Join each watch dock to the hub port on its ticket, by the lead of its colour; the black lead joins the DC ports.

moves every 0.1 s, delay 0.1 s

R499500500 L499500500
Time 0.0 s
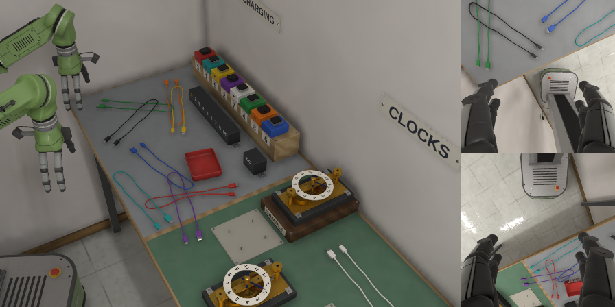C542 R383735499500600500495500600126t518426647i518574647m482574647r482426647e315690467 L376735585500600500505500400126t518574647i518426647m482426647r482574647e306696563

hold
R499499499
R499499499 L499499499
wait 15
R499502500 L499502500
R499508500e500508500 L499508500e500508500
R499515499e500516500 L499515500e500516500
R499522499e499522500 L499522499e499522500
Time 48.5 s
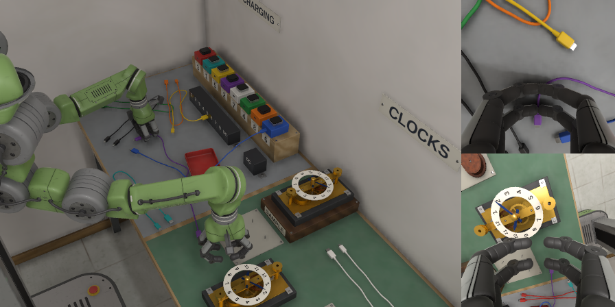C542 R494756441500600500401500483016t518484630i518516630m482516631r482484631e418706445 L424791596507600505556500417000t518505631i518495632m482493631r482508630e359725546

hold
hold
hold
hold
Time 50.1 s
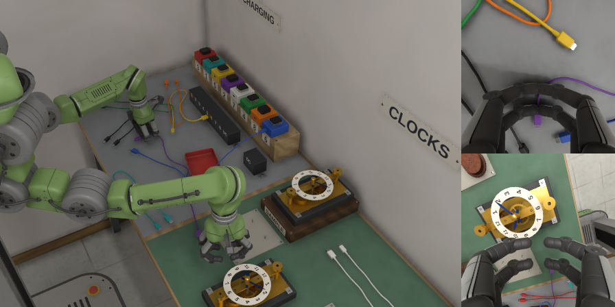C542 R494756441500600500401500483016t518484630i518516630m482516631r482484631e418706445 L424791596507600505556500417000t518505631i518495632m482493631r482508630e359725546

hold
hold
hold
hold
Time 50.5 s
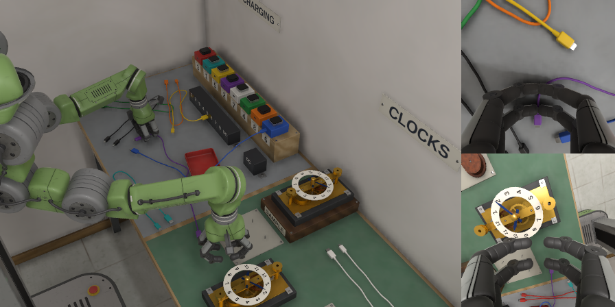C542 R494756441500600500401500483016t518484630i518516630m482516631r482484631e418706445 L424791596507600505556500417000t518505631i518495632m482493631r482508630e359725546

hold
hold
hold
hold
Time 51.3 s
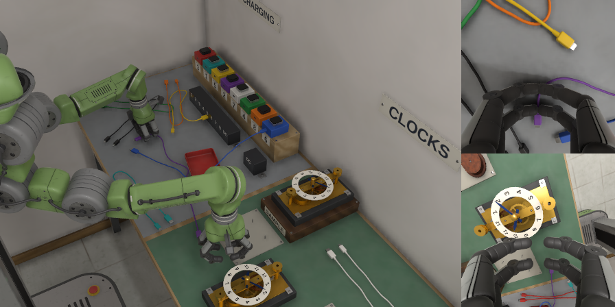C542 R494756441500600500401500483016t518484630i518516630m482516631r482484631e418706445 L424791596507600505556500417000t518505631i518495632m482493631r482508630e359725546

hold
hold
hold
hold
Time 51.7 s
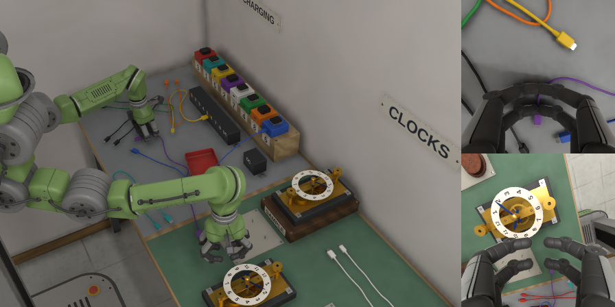C542 R494756441500600500401500483016t518484630i518516630m482516631r482484631e418706445 L424791596507600505556500417000t518505631i518495632m482493631r482508630e359725546

hold
hold
hold
hold
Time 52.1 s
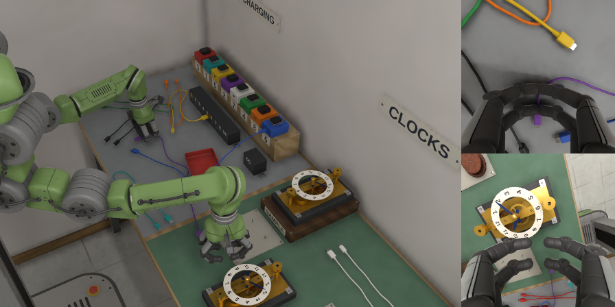C542 R494756441500600500401500483016t518484630i518516630m482516631r482484631e418706445 L424791596507600505556500417000t518505631i518495632m482493631r482508630e359725546

hold
hold
hold
hold
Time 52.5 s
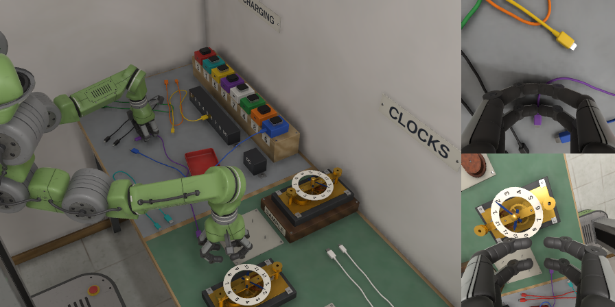C542 R494756441500600500401500483016t518484630i518516630m482516631r482484631e418706445 L424791596507600505556500417000t518505631i518495632m482493631r482508630e359725546

hold
R494500508500498500500 Lt500488492i500519486m500516489r500484489
R489501518499497500500 Lt500496495i500510492m500508494r500491494
R482502530499495500500e485511508 L499499500t500506498i500496497m500497498r500502498e501499500
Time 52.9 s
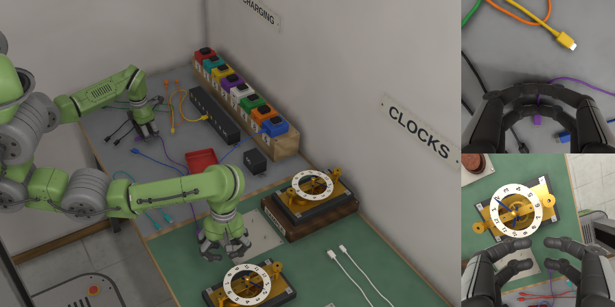C542 R492757445500600500402500481016t518484630i518516630m482516631r482484631e416706446 L424791596507600505556500417000t518505631i518495632m482493631r482508630e359725546

R477503540499492499500 Lt500511500i500489499m500491500r500508500e500497500
R474505550498491499500 L499498500m500490501r500510501
R475505556498490500500 L500495501t500506501m500492501
R477505558499490500500 L499488500500499500500m500497500r500503500
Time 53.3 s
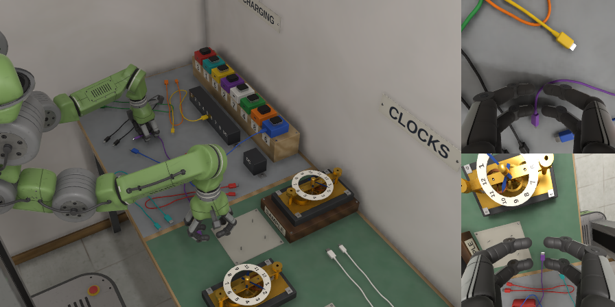C542 R482759465501600497405500469016t518484630i518516630m482516631r482484631e407711451 L424790596507600505556500417014t518516631i518486631m482484631r482516631e359724546

R478505559499490500500 L498479502500496500500
R475505558499490500500 L495472507500484500500r500499500
R471505557499490499500 L490469514499471500500
R466505554499490499500 L485475520499460500500
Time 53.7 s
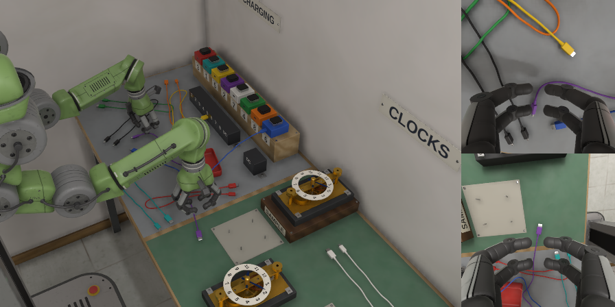C542 R472761490503600494411500455016t518484630i518516630m482516631r482484631e404712455 L422780599506600506574500432016t518516631i518484631m482484630r482516630e359722547

R463505552500490500500e493500510 L483482523499452500500
R461505550500490500500e493499510 L481488523498449501500
R460505549499489499500 L481488522498449501500
R463505551499489499500 L481488520499450500500
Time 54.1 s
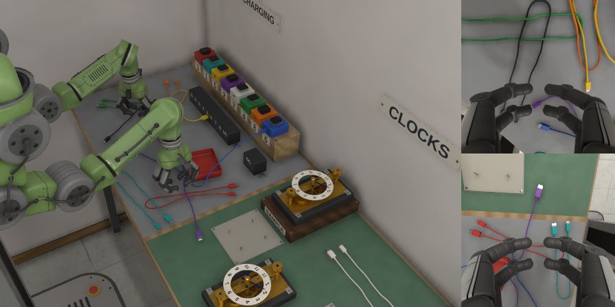C542 R456763512506600492419500441016t518484630i518516630m482516631r482484631e401713460 L414773609501600506600499500016t518516631i518484631m482484630r482516631e360721552

R467505554499490499500 L482487519499450500500
R468505556500490500500 L482487516499449500500
R468504557500490500500 L482487515499449500500
R469504556500490499500 L484487514499450499500
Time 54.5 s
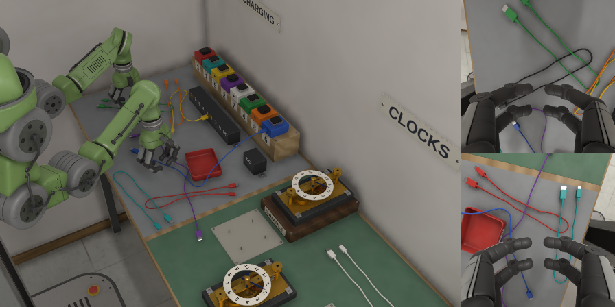C542 R442766536508599491429499430016t518484630i518516630m482516631r482484631e403713473 L407768617498600504573499569016t518516631i518484631m482484630r482516631e360720556

R469504556500489499500 L485487513499449499500
R468505556500489499500 L486487513499449499500
R470508554500490499500 L487487512500450499500
R475517544501492499500 L489487511500450499500
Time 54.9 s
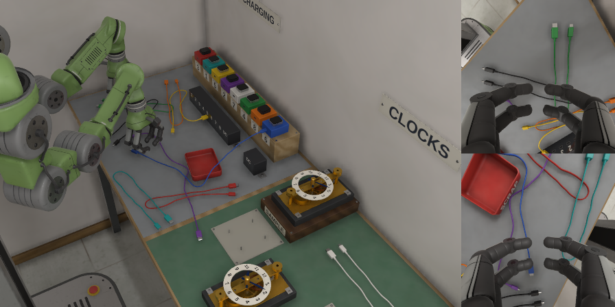C542 R429769560512599490441499420016t518484630i518516630m482516631r482484631e401710492 L401763623498600501505500600016t518516631i518484631m482484630r482516631e360719561

R482524531501494499500 L490487512500449499500
R491525516 L492487512500449499500e501493512
R497519506 L493487512500450499500e501489511
R500511500 L495487511500454500500e501489511
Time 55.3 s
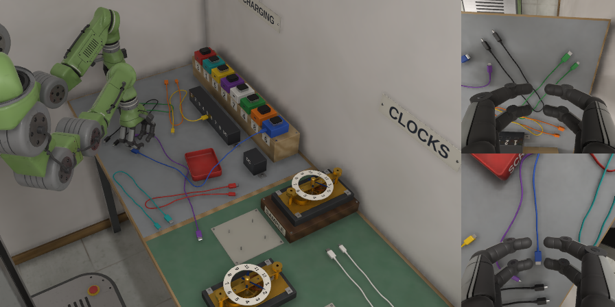C542 R424779570513599490445499416016t518484630i518516630m482516631r482484631e400710500 L397758629500600500435500576016t518516631i518484631m482484630r482516631e360717565

R501504499 L496489510500460500500e502493511
L497492508501470500500e502496508
L498494506501480500500e501497506
L499496503501490500500e501498504
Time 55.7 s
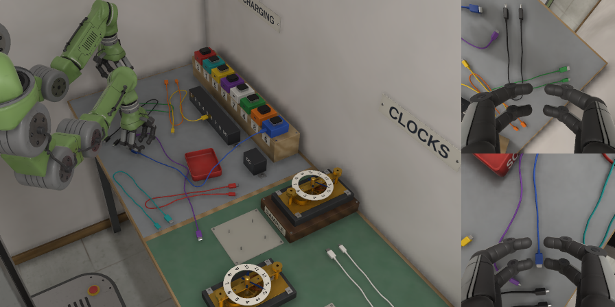C542 R424780570513599491445500417016t518484630i518516630m482516631r482484631e400711500 L396754633500600500408500538016t518516631i518484631m482484630r482516631e361715569

Le500499502
hold
L499499498500500500500
hold
hold
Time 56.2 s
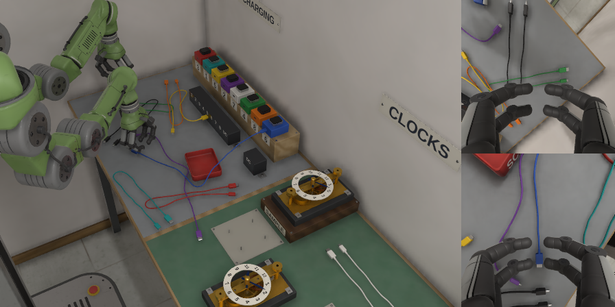C542 R424780570513599491445500417016t518484630i518516630m482516631r482484631e400711500 L396754634500600500407500536016t518516631i518484631m482484630r482516631e361714569

R500500498 L500499498
R500500497 L501499497
hold
R500499498
R500499498
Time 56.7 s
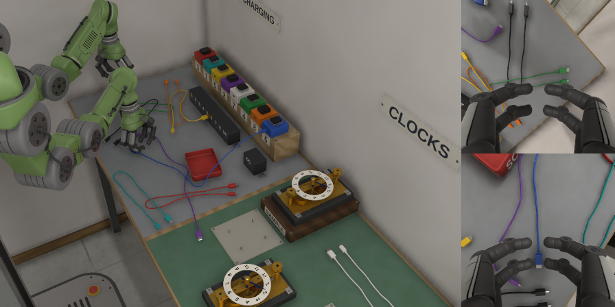C542 R424780569513599491445500417016t518484630i518516630m482516631r482484631e400711499 L396754633500600500407500536016t518516631i518484631m482484630r482516631e361714568

hold
R500501499
R500504499
R499509498
R499514498
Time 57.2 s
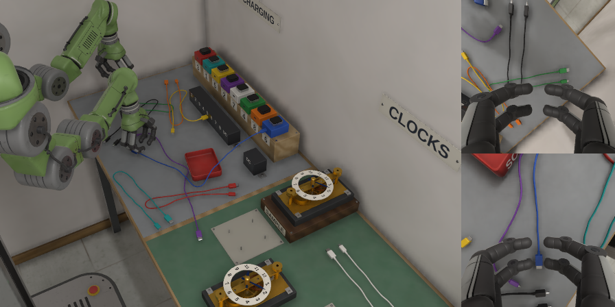C542 R424782569513599491445500417016t518484630i518516630m482516631r482484631e400712499 L396754633500600500407500536016t518516631i518484631m482484630r482516631e361714569

R499516499
R499516499501499500500
R499514499
R499509499
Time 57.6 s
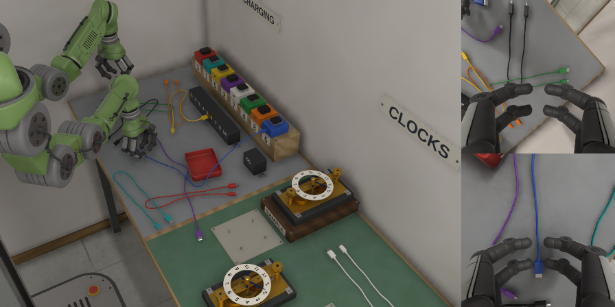C542 R424789569513599491446500416016t518484630i518516630m482516631r482484631e400714500 L396754633500600500407500536016t518516631i518484631m482484630r482516631e361715569

R499505499
hold
hold
R500500498
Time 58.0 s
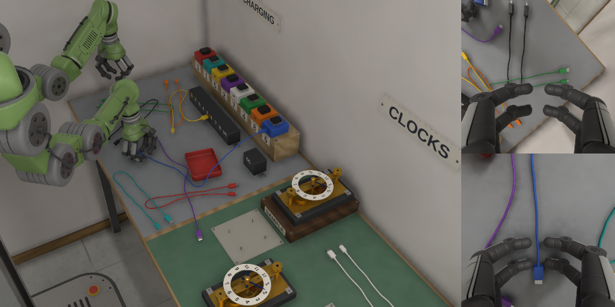C542 R424791569513599492446500416016t518484630i518516630m482516630r482484630e400714500 L396754633500600500407500536016t518516631i518484631m482484630r482516631e361714569

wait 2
Rt500504500i500496500m500496500r500504500 L506497498500494500500
Rt500505500i500495500m500495500r500505500e500500501 L513495498500486500500e507494504
L522493498500478499500e511494506
Rt500503500i500495500m500495500r500505500 L528491499500472499500e515492509
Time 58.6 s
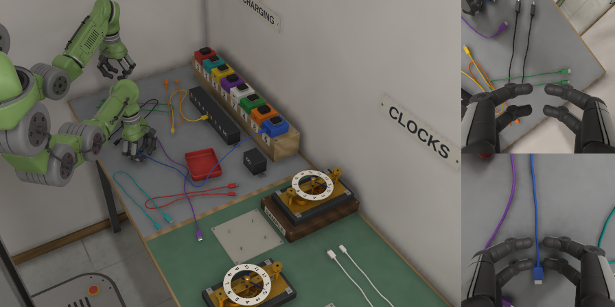C542 R424791569513599492446500416009t518488630i518512631m482513630r482487630e400714500 L400753633500600500403500522016t518516631i518484631m482484630r482516631e364713570

Rt500503500i500495500m500495500r500505500 L530490500500469500500e518491510
Rt500503500i500495500 L529491500500470500500e518491509
Rt500504500i500495500m500495500r500505500e500499501 L522493499500477500500e514496508
Rt500504500i500495500m500501500r500499500 L514494499500485499500
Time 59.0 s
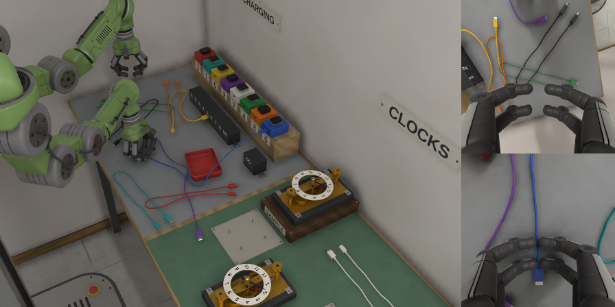C542 R424791569513599492446500416000t518491630i518507631m482509631r482491631e400715500 L413750634500600500402500479016t518516631i518484631m482484630r482516631e371709574

Rt500504500i500495500m500501500r500499500 L507496499501492499500
Rt500505500i500494500
R500500499t500505499i500494499
Rt500506499
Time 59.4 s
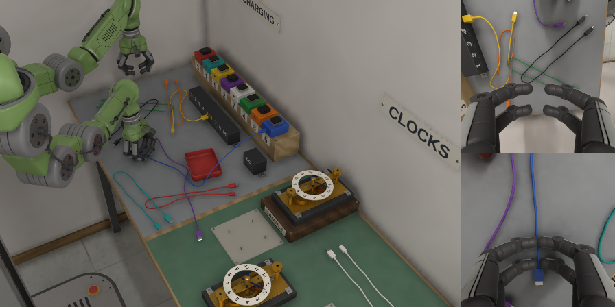C542 R424791569513599492446500416000t518494632i518506633m482509630r482491630e400715500 L416749634500600500405500469016t518516631i518484631m482484630r482516631e372710574

Rt500504496i500493495m500496498r500504498
R500498499t500512490i500481485m500484490r500515490
R503490499t500520482i500470472m500473479r500526479
R508479498500502500500t500521482i500468470m500472477r500527477
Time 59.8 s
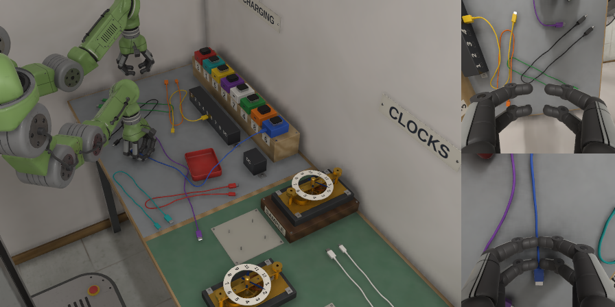C542 R424791569513599492446500416000t518495631i518505632m482508629r482493629e401714500 L416749634501600500405501469016t518516631i518484631m482484630r482516631e372710574

R513466496500509501500t500520483i500469472m500474478r500527478
R515458494501519501500m500473478
R513461492502533501500i500469471r500528477
R508471489502544502500t500521482i500468470m500472476
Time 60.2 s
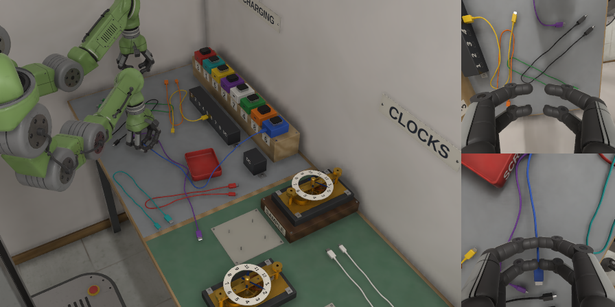C542 R430776568510599491430501429000t518495631i518504631m482507629r482493629e404711498 L416749634501600500405501469016t518516631i518484631m482484630r482516631e372710574

R505478489502549502500r500529476
R502482490503550502500t500522481i500467469m500471475r500529475
R502483491503550501500i500467468m500471474r500529474
R501483493503550500500t500522480i500467467m500470473r500530473
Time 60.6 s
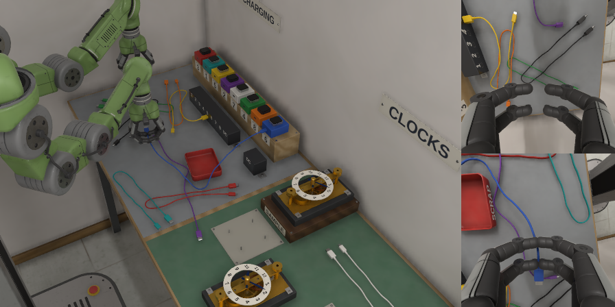C542 R431767564501600492400500493000t518496631i518504631m482507629r482493629e406712495 L416749634501600500405501469016t518516631i518484631m482484630r482516631e372710574

R502483494503550499500t500523480i500466467
R502484495503549499500t500523479i500466466m500469472r500531472
R502485497503545498500i500465465m500469471r500531471
R502487498502539498500t500524478i500465464m500468470r500532470
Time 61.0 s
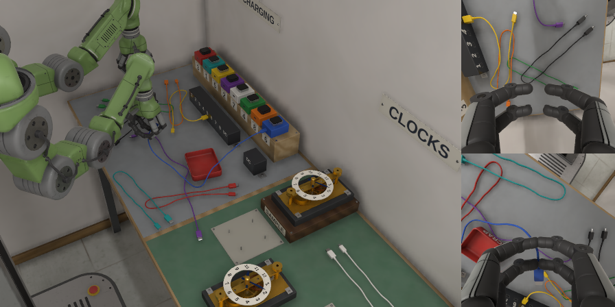C542 R432760562498600498422500562000t518496631i518505631m482507629r482493629e407714492 L416749634501600500405501469016t518516631i518484631m482484630r482516631e372710574

R502490499501529499500
R502493499501519499500
R501496499500510499500
hold
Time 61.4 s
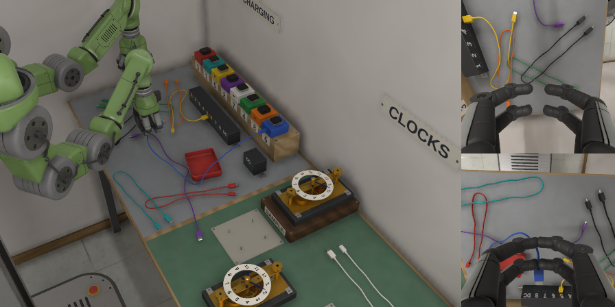C542 R433757562500600500451500587000t518496631i518505631m482507629r482493629e407715493 L416749634501600500405501469016t518516631i518484631m482484630r482516631e372710574

hold
hold
hold
B501500500
B503501500
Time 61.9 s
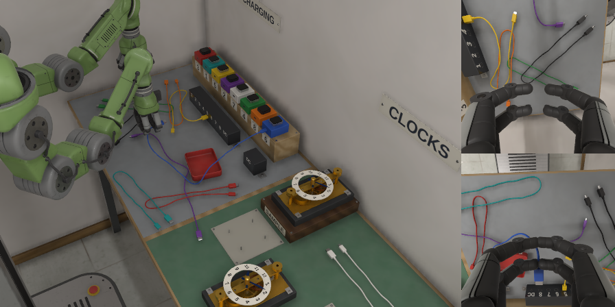C542 R433756562500600500452500588000t518496631i518505631m482507629r482493629e407715493 L416749634501600500405501469016t518516631i518484631m482484630r482516631e372710574

R500500498 B504502500
B505503500
B507503500
B508503500
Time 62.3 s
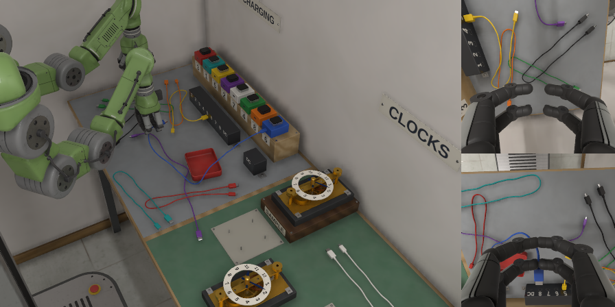C542 R434757564500600500452500588000t518496631i518505631m482507629r482493629e408715495 L417749635500600500405501469016t518516631i518484631m482484630r482516631e373710576

B508503500
L500499498 B508504499
B509504499
B510504500
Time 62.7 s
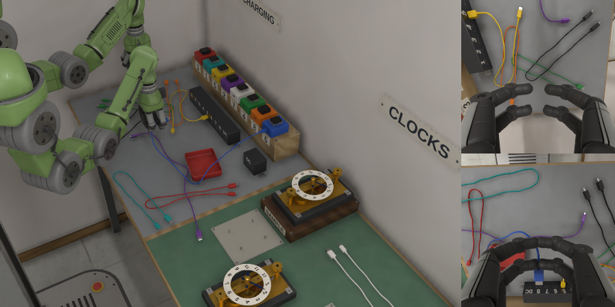C542 R437757567500600500452500588000t518496631i518505631m482507629r482493629e411715498 L420749638500600500405501470016t518516631i518484631m482484630r482516631e376710579

B510504500
B509504500
B509504500
B509504500
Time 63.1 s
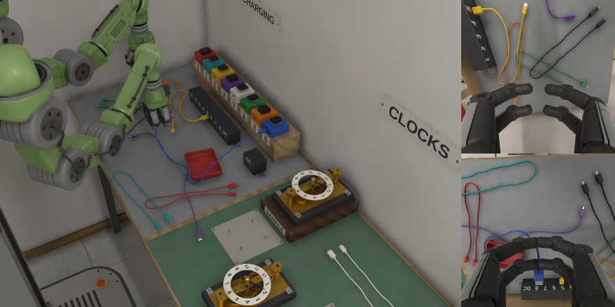C542 R440757570500600499452500588000t518496631i518505631m482507629r482493629e413715501 L422749642500600500405501470016t518516631i518484631m482484630r482516631e378710583

B508503500
B506503500
B505502500
B504502499
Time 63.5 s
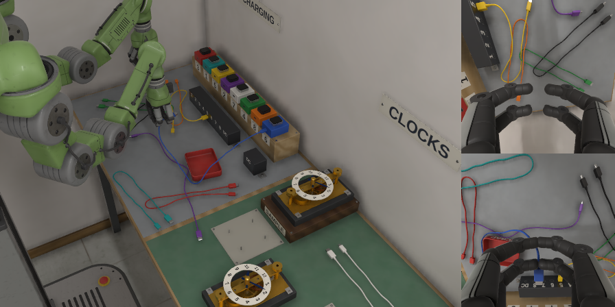C542 R442757573500600500452500588000t518496631i518505631m482507629r482493629e415715504 L425749645500600500405501470016t518516631i518484631m482484630r482516631e380710585

B503501500
B502501500
hold
B501501500
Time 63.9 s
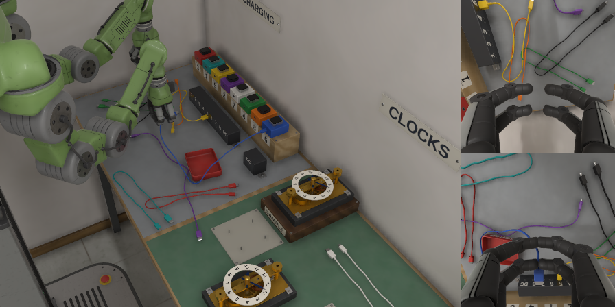C542 R443757574500600500452500588000t518496631i518505631m482507629r482493629e416715505 L425749646501600500405501470016t518516631i518484631m482484630r482516631e381710586

B503501500
B504502500
B505502500
B507503500
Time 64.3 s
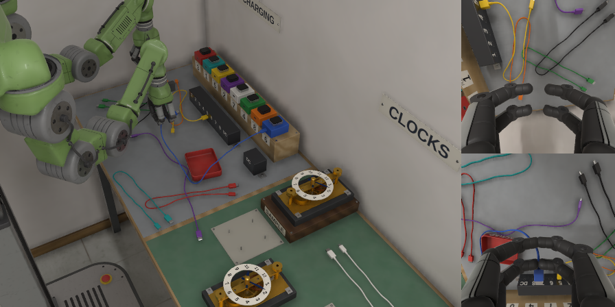C542 R443757575500600500452500588000t518496631i518505631m482507629r482493629e417715506 L426749647501600500405501470016t518516631i518484631m482484630r482516631e382710587

B508503500
B508503500
B509504500
B510504499
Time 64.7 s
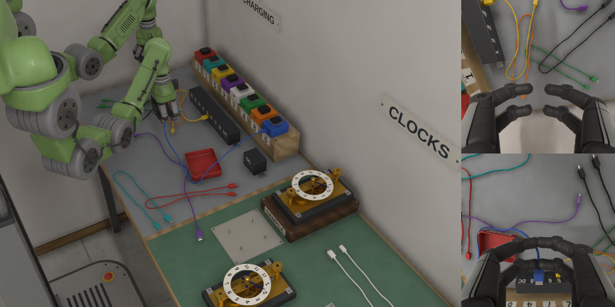C542 R446757578500600500452500588000t518496631i518505631m482507629r482493629e420715509 L428749650500600500405501470016t518516631i518484631m482484630r482516631e385710590

B510504499
B509504500
B509504500
B508504500
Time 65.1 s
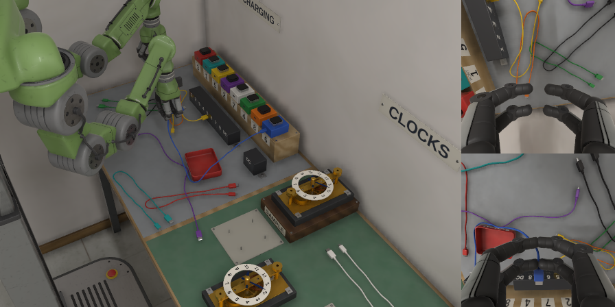C542 R449757582500600500452500588000t518496631i518505631m482507629r482493629e422715512 L431749653500600500405501470016t518516631i518484631m482484630r482516631e387710594

B508504500
B507503500
B506502500
B505502500
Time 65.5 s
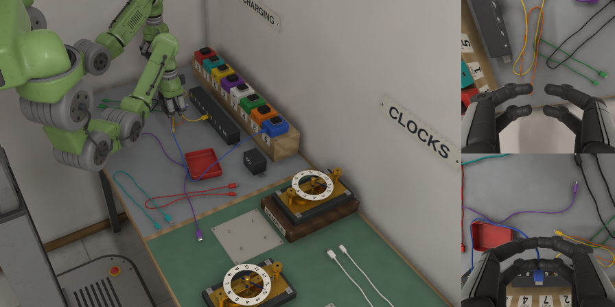C542 R451757584500600500452500588000t518496631i518505631m482507629r482493629e424715515 L433749656501600500405501470016t518516631i518484631m482484630r482516631e389710597

B504502500
hold
hold
B501500500
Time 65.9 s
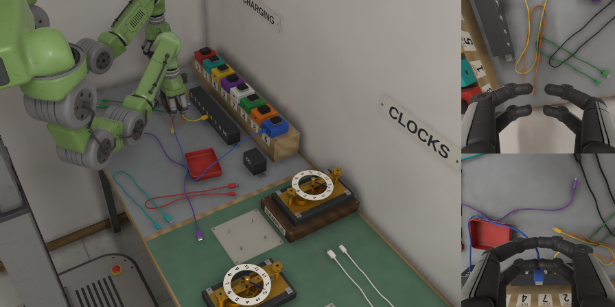C542 R452757586500600499452500588000t518496631i518505631m482507629r482493629e425715516 L435749657500600500405501470016t518516631i518484631m482484630r482516631e390710597

B503501500
B505502500
B506503500
B507503500
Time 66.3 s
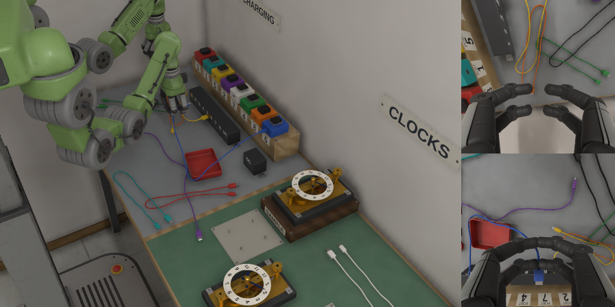C542 R452757586500600500452500588000t518496631i518505631m482507629r482493629e426715518 L435749658501600500405501470016t518516631i518484631m482484630r482516631e391710599

B508503499
B509504499
B509504500
B509504500
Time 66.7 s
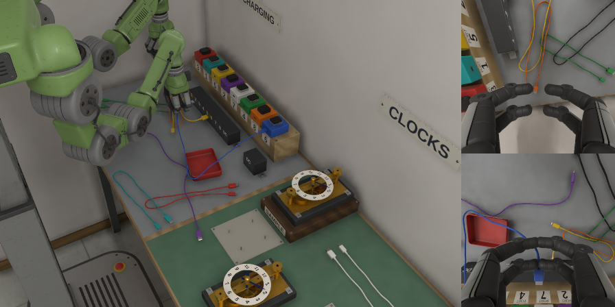C542 R455757590500600500452500588000t518496631i518505631m482507629r482493629e429715521 L438749661501600500405501470016t518516631i518484631m482484630r482516631e394710602

B509504500
B509504500
B508503500
B506502500
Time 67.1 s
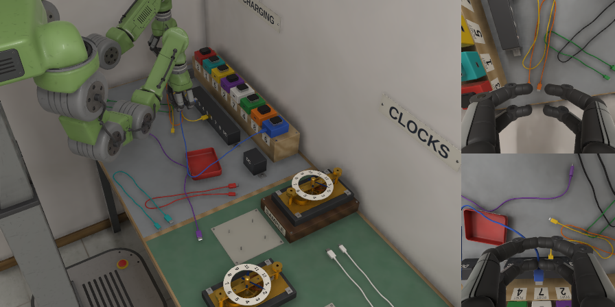C542 R458757593500600500452500588000t518496631i518505631m482507629r482493629e431715524 L441749665501600500405501470016t518516631i518484631m482484630r482516631e396710605

B505502500
hold
B502501500
hold
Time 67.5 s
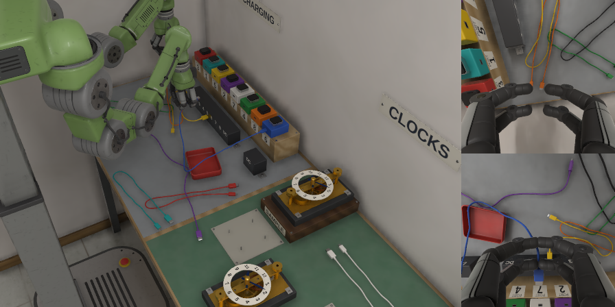C542 R459757594500600500452500588000t518496631i518505631m482507629r482493629e432715525 L442749666500600500405501470016t518516631i518484631m482484630r482516631e397710606

hold
hold
hold
R502508500499500502500 L500504499
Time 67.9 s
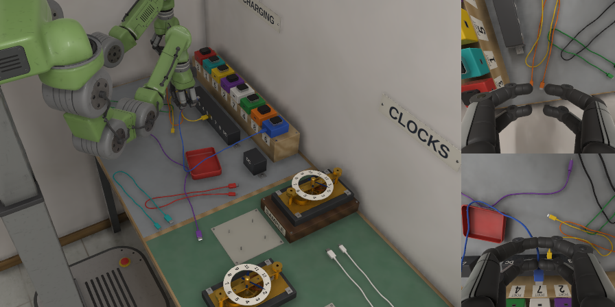C542 R459757595500600500452500588000t518496631i518505631m482507629r482493629e432715525 L442749666501600500405501470016t518516631i518484631m482484630r482516631e397710607

R504518502497500504500 L500509499
R507530504496500506500 L500511500
R510539506496500507500 L501510500
R510544505497500506500 L500506500500500501500
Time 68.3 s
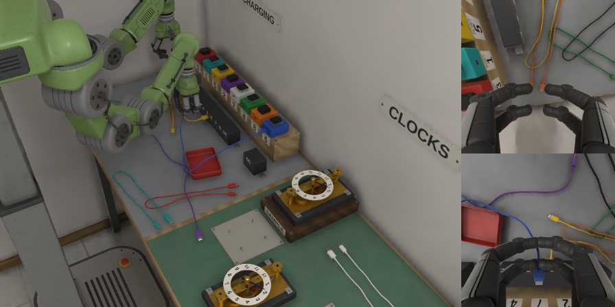C542 R462769596492599493452502588000t518496631i518505631m482507629r482493629e436715530 L442753666500600500405500470016t518516631i518484631m482484630r482516631e397712607

R509542504498500504500
R506532502 L499498498500500500500
R504520501
R501510500
